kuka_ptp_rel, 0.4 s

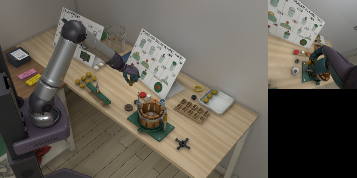R joints -9 34 14 107 99 -21 -84, 565 149 218, 0 0 -100, 100 -8 0, 12, tips 15 34 124, 23 61 125, 6 61 125, -10 43 56, -22 42 51. Torso joints 747. Base. Camera 7 -1048 1391, 32 66 -68, 90 -43 1

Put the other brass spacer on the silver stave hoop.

PTP_REL {A1 5.03, A2 -1.67, A3 -0.68, A4 0.18, A5 4.13, A6 -1.25, A7 -1.94}
GRIP(0.0)
